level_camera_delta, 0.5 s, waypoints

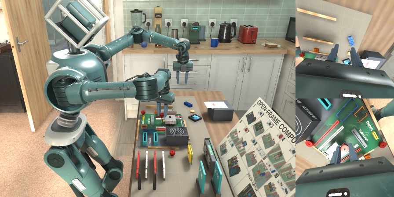R 73 593 1086, 0 100 0, -88 0 48, 23. L 202 516 1345, 1 100 0, 100 -1 -2, 38. Base. Camera 683, 0 42 91, 100 0 0

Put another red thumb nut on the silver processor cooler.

R500500500500571500495 L500500500
